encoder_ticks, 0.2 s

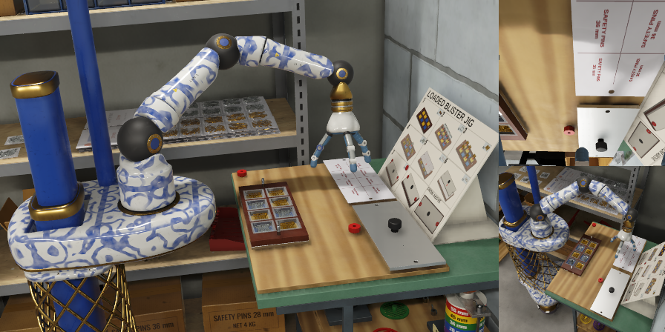R joints -45 58 -55 74 32 70 24, 600 90 99, -2 -25 -97, 86 -49 11, 142, tips 0 -91 142, 78 45 141, -78 45 141. Torso joints 543. Base. Camera 195 -1430 766, 8 92 -39, 99 -12 -6
1539,2709,1424,2890,2411,2843,2321,142,0,-91,142,78,45,141,-78,45,141,543,0,0,2048

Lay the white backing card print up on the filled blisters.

1597,2773,1447,2728,2423,2905,2370,142,0,-90,142,78,45,142,-78,45,142,543,0,0,2048
